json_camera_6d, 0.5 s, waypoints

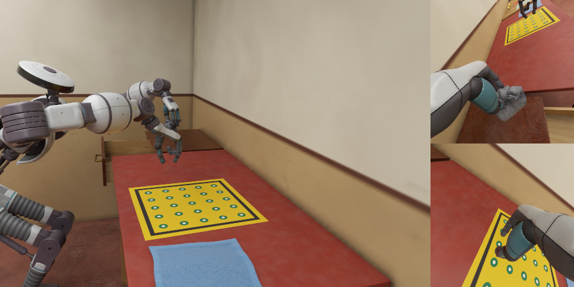R -198 67 1455, -3 96 26, 95 -5 32, 17, tips 21 31 153, 23 84 155, 8 54 93. L -265 -112 2025, -3 97 25, -70 -20 68, 12, tips 20 -43 152, 30 -75 154, 6 -76 154. Base. Camera 1379, 4 -96 -26
{"right": {"position": [-0.198, 0.067, 1.455], "rotation": [-0.320, -0.261, 0.911, 0.947, -0.054, 0.318], "gripper": 0.017, "thumb": [0.021, 0.031, 0.153], "index": [0.023, 0.084, 0.155], "middle": [0.008, 0.054, 0.093]}, "left": {"position": [-0.265, -0.112, 2.025], "rotation": [-0.714, 0.157, -0.683, -0.700, -0.204, 0.685], "gripper": 0.012, "thumb": [0.020, -0.043, 0.152], "index": [0.030, -0.075, 0.154], "middle": [0.006, -0.076, 0.154]}, "base": [0.000, 0.000, 0.000]}

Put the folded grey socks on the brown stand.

{"right": {"position": [-0.198, 0.068, 1.455], "rotation": [-0.320, -0.260, 0.911, 0.947, -0.053, 0.318], "gripper": 0.018, "thumb": [0.021, 0.031, 0.153], "index": [0.023, 0.085, 0.155], "middle": [0.008, 0.054, 0.093]}, "left": {"position": [-0.257, -0.112, 2.132], "rotation": [-0.463, 0.215, -0.860, -0.885, -0.152, 0.439], "gripper": 0.001, "thumb": [0.023, -0.051, 0.150], "index": [0.030, -0.069, 0.152], "middle": [0.006, -0.072, 0.152]}, "base": [0.000, 0.000, 0.000]}
